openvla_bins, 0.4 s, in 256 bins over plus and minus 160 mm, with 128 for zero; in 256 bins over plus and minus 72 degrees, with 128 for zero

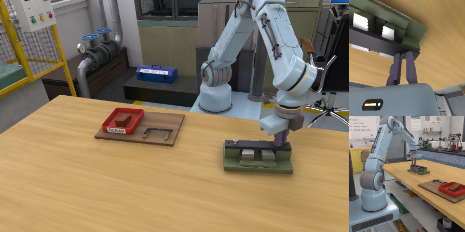R 305 67 735, 7 84 53, 88 -30 36, 12. Camera 549, -7 -84 -53

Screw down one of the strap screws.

128 130 125 134 203 175 2
